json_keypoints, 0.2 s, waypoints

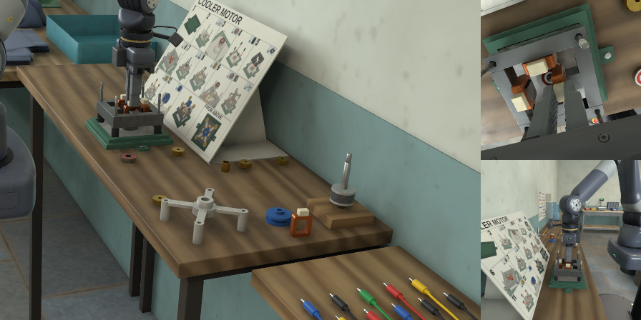R 441 229 906, 0 0 -100, 1 -100 0, 11. Camera -128 -1303 1442, 45 81 -37, 89 -44 10
{"arm": {"points": [441.1, 229.5, 1026.4, 440.8, 244.8, 906.4, 441.0, 213.8, 906.4]}}

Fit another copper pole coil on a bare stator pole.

{"arm": {"points": [441.4, 225.1, 1026.6, 441.2, 234.9, 906.6, 441.4, 214.9, 906.7]}}
